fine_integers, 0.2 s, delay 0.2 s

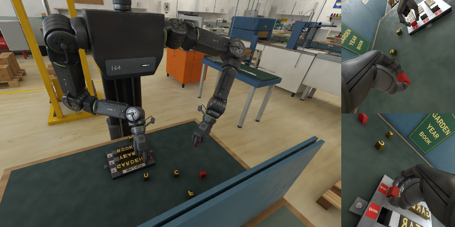R 249 -5 896, 2 0 -100, 99 -11 2, 25, tips 12 20 104, 21 56 105, 6 58 105, -9 36 47, -18 35 42. L 304 240 934, 0 0 -100, -36 93 0, 19, tips 13 -22 105, 19 -54 105, 5 -53 105, -8 -35 47, -18 -35 43. Base. Camera 751 -171 1474, -73 42 -54, 46 88 5
24858,-490,89572,23287,20855,185,2458,1229,1994,10420,2103,5630,10545,575,5794,10485,-882,3575,4688,-1836,3542,4241,30446,24037,93449,-5765,30861,-20,1927,1296,-2186,10458,1945,-5410,10532,488,-5334,10548,-841,-3497,4697,-1831,-3505,4293,0,0,0

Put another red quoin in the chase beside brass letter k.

25570,352,92175,22732,21461,168,3749,1229,1394,10420,2003,6430,10545,570,6311,10490,-871,3365,5194,-1737,3246,4730,30344,23906,93513,-5905,30883,91,434,1389,-3686,10070,1867,-4664,10326,441,-4503,10226,-876,-3433,4743,-1798,-3508,4283,-4,-1,-1
